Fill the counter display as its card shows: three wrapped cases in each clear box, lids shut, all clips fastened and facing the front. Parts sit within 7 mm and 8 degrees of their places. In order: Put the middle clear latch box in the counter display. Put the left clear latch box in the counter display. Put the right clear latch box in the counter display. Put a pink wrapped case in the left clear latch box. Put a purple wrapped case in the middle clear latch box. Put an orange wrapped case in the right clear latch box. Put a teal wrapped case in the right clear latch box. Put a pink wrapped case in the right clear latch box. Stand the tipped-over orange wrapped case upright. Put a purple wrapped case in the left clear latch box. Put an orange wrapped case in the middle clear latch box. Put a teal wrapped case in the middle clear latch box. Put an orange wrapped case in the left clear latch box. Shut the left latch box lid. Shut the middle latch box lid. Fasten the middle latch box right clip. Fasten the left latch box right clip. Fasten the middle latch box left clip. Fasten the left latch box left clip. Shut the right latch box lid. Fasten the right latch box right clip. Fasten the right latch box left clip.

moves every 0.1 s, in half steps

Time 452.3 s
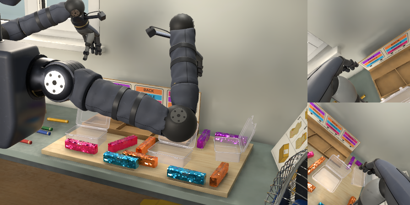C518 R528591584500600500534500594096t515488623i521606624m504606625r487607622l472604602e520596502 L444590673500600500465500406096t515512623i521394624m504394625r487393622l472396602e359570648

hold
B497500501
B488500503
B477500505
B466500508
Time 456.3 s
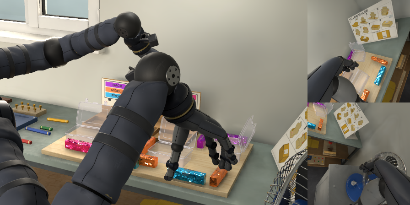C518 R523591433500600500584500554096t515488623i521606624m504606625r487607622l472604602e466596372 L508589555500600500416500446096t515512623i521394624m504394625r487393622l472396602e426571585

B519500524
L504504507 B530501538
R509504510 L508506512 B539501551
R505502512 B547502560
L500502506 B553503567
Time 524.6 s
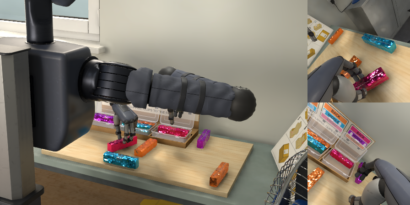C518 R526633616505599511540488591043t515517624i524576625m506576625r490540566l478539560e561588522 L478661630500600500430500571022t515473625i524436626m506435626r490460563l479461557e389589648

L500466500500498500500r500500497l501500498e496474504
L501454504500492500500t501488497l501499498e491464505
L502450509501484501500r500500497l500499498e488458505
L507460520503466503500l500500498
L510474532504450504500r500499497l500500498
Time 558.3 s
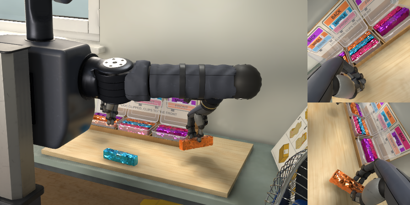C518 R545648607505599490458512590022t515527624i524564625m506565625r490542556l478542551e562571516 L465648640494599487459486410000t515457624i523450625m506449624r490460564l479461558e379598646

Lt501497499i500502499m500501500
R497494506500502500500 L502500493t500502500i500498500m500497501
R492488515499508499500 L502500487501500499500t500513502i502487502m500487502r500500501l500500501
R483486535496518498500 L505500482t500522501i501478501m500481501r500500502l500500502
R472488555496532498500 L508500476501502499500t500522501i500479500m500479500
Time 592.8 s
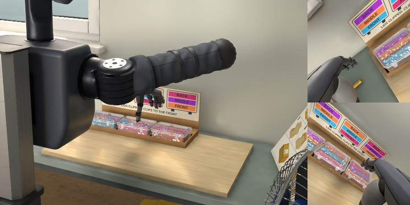C518 R499633628504599511540488591096t515479618i521615619m504615620r487616616l472612596e552562559 L415647682504599510460511409096t515517620i521389621m504388622r488388619l472391599e326590631

hold
hold
hold
hold
hold
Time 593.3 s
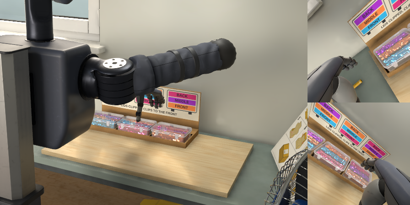C518 R500633628505599511540488591096t515479618i521615619m504615620r487616616l472612596e552562559 L415647682504599510460511409096t515517620i521389621m504388622r488388619l472391599e326590631

hold
hold
hold
hold
hold
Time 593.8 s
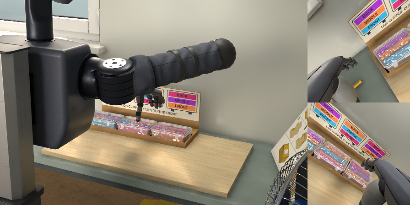C518 R500633628505599511540488591096t515479618i521615619m504615620r487616616l472612596e552562559 L415647682504599510460511409096t515517620i521389621m504388622r488388619l472391599e326590631

done
